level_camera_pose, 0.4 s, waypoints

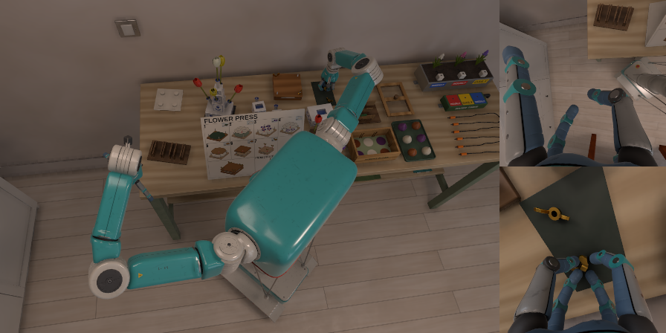R 447 1372 1149, 0 100 -1, -49 1 87, 17, tips 0 -16 123, 23 0 123, 0 15 122, -10 0 120. L -335 980 445, -25 94 21, 64 0 76, 24, tips 0 19 123, 94 0 110, 0 -18 123, -96 0 108. Base. Camera 1390, 4 89 45, 100 -4 0
R612843537500600499451501587017t500500500i500500500m500500500r500500500 L416745361475594521564500576024t500500500i500500500m500500500r500500500 B500500500

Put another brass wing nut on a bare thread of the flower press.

R612843537500600499451501587041t500488500i505500500m500512501r477500503 L416745361475594521564500576023t500499500i502500498m500499500 B500500499
